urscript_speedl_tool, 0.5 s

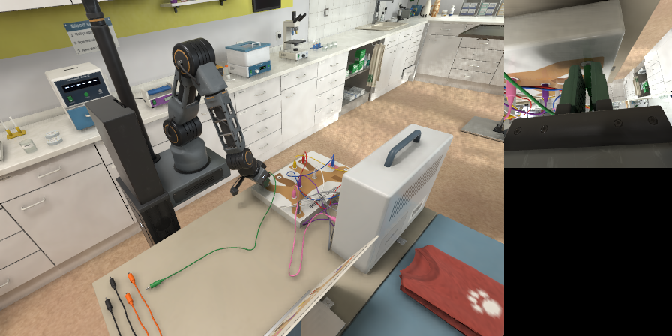R -6 636 788, 39 84 37, -69 1 72, 11. Base. Camera 699, -5 58 81, 100 8 0

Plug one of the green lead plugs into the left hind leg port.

speedl(in_tool([0.003, 0.000, 0.002, 0.00, 0.00, 0.00]), a=5)
rq_move(255)
set_base([0.000, 0.000, 0.000])
